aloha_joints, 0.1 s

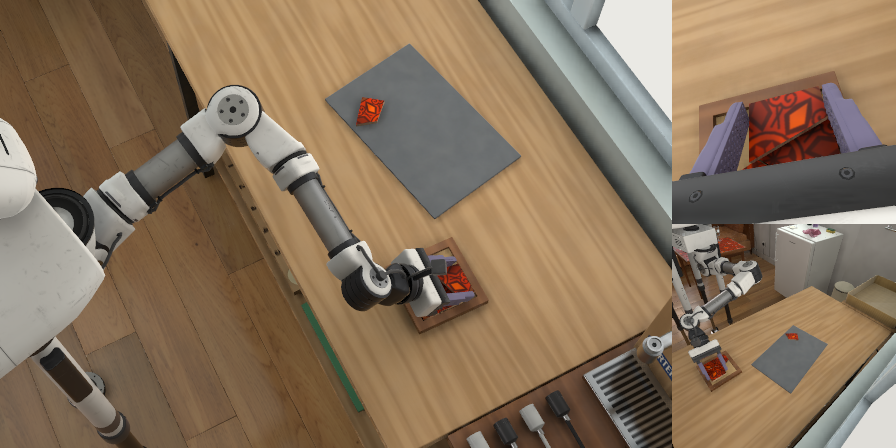R joints -1 104 101 104 134 74 -96, 733 -440 42, 76 -27 -60, -33 -94 0, 62. Torso joints 476. Camera 110 -835 1716, 29 33 -90, 74 -67 -1
[-0.014, 1.816, 1.771, 1.809, 2.338, 1.294, -1.675, 0.57, 0.476]

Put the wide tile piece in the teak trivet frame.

[-0.012, 1.810, 1.777, 1.797, 2.345, 1.285, -1.671, 0.50, 0.476]
